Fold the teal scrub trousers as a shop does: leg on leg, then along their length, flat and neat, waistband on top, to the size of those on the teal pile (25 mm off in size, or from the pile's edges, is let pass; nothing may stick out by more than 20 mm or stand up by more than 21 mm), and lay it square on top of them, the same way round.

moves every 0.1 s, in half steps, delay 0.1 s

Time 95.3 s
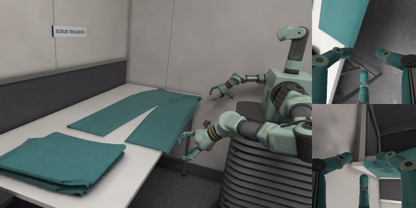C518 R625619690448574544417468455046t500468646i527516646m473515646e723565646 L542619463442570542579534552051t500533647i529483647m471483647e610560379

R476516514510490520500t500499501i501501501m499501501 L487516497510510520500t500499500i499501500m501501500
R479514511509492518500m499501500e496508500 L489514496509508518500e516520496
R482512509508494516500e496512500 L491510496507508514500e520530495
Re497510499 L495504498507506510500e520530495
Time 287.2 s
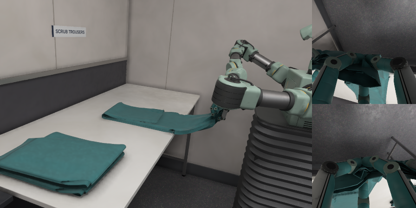C518 R596598540479596481444472422004t500487645i509499645m492503645e636517611 L587598515491594533505533406004t500511643i510499642m493495642e567545431

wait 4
R498488501 L500488500
R494478501501500502500 L496478500501500502500
R488466504 L490466503
R486462503502500504500 L487460502502500504500
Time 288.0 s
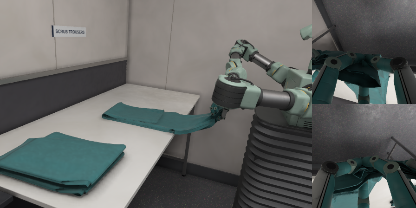C518 R595596541478596481444472422004t500487645i509499645m492503645e637515611 L586596515490594533505533406004t500511643i510499642m493495642e567543431

R484456504 L486454503
R481452503 L483452502500500504500
R479450504501500502500 L481452503
R478454504502500504500 L481452503
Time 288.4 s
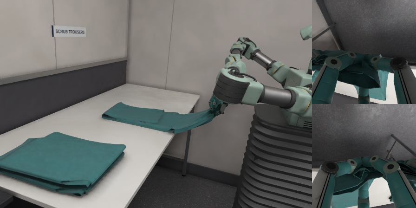C518 R592589541477596482444472422004t500487645i509499645m492503645e639511610 L583589516488594533504534406004t500511643i510499642m493495642e568537430

R476454505 L478454504502500504500
R474456506500500504500 L476454505
R470454506 L474454506502500504500
R468454507500500504500 L472452507
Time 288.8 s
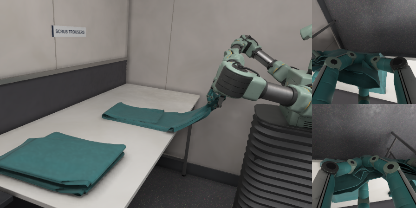C518 R587581543475595482445471422004t500487645i509499645m492503645e640509610 L579581517487593534504534406004t500511643i510499642m493495642e569533430

R466454508 L472454507502500504500
R468456507 L471456505e504490507
R471462505502500504500 L475462504500500504500
R478468504 L481468503
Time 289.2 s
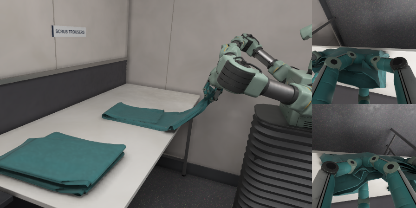C518 R581574544474595482445470422004t500487645i509499645m492503645e640507608 L573574518485593534504535406004t500511643i510499642m493495642e570530430

L490478503
R496488500 L496488502501500502500
R502496499
hold
